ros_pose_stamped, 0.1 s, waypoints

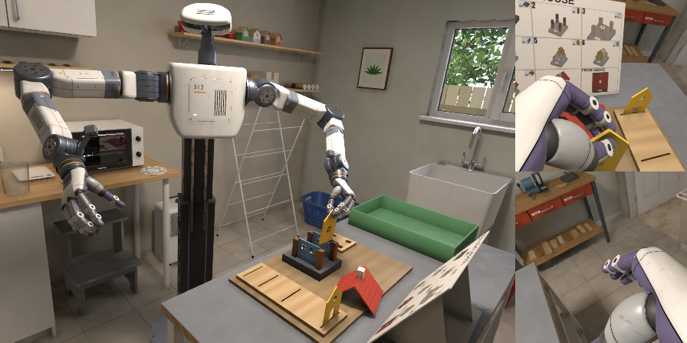R 598 -331 1171, 29 71 -64, 93 -37 0, 96, tips 15 -12 123, 21 106 124, 4 106 125, -13 107 122, -28 104 102. L 498 345 1076, 33 -69 -64, -90 -43 0, 2, tips 15 -37 124, 24 -54 126, 6 -54 126, -10 -41 63, -22 -39 57. Base. Camera 1392 -275 1515, -89 34 -29, 34 94 7
right_pose: {position: {x: 0.5981, y: -0.3314, z: 1.1706}, orientation: {x: -0.751, y: -0.507, z: -0.350, w: 0.237}}
right_gripper: {position: 0.0960}
right_thumb: {thumb_x: 0.0150, thumb_y: -0.0120, thumb_z: 0.1231}
right_index: {index_x: 0.0211, index_y: 0.1057, index_z: 0.1242}
right_middle: {middle_x: 0.0040, middle_y: 0.1062, middle_z: 0.1253}
right_ring: {ring_x: -0.0125, ring_y: 0.1067, ring_z: 0.1216}
right_little: {little_x: -0.0281, little_y: 0.1044, little_z: 0.1022}
left_pose: {position: {x: 0.4984, y: 0.3452, z: 1.0756}, orientation: {x: 0.768, y: -0.483, z: 0.357, w: 0.224}}
left_gripper: {position: 0.0015}
left_thumb: {thumb_x: 0.0154, thumb_y: -0.0375, thumb_z: 0.1239}
left_index: {index_x: 0.0237, index_y: -0.0541, index_z: 0.1255}
left_middle: {middle_x: 0.0064, middle_y: -0.0538, middle_z: 0.1257}
left_ring: {ring_x: -0.0100, ring_y: -0.0410, ring_z: 0.0627}
left_little: {little_x: -0.0217, little_y: -0.0392, little_z: 0.0572}
base: {forward: 0.0000, left: 0.0000, turn_left: 0.000}

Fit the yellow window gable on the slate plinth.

right_pose: {position: {x: 0.5990, y: -0.3320, z: 1.1698}, orientation: {x: -0.753, y: -0.503, z: -0.351, w: 0.238}}
right_thumb: {thumb_x: 0.0149, thumb_y: -0.0119, thumb_z: 0.1231}
right_index: {index_x: 0.0211, index_y: 0.1056, index_z: 0.1243}
right_middle: {middle_x: 0.0039, middle_y: 0.1062, middle_z: 0.1253}
right_ring: {ring_x: -0.0126, ring_y: 0.1067, ring_z: 0.1216}
left_pose: {position: {x: 0.4972, y: 0.3485, z: 1.0701}, orientation: {x: 0.766, y: -0.484, z: 0.358, w: 0.224}}
left_gripper: {position: 0.0000}
left_thumb: {thumb_x: 0.0144, thumb_y: -0.0405, thumb_z: 0.1239}
left_index: {index_x: 0.0230, index_y: -0.0535, index_z: 0.1246}
left_middle: {middle_x: 0.0063, middle_y: -0.0524, middle_z: 0.1251}
left_ring: {ring_x: -0.0101, ring_y: -0.0401, ring_z: 0.0639}
left_little: {little_x: -0.0207, little_y: -0.0402, little_z: 0.0562}
base: {forward: -0.0002, left: 0.0003, turn_left: 0.000}
